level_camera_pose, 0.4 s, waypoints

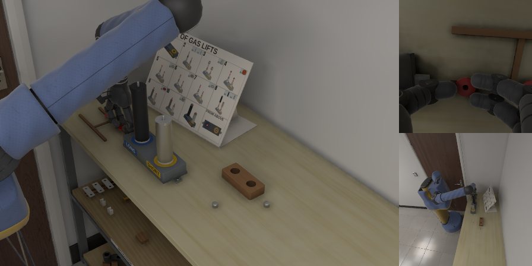R -271 1101 1624, -1 100 0, -59 -1 81, 18, tips 0 -24 159, 15 17 160, -15 17 160. Base. Camera 1114, 0 57 82, 100 0 0
R432775656499600500441499581018t500500500i500500500m500500500 B500500500

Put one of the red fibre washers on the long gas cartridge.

R433735656499600500441499581015t500502499i500499499m500498500
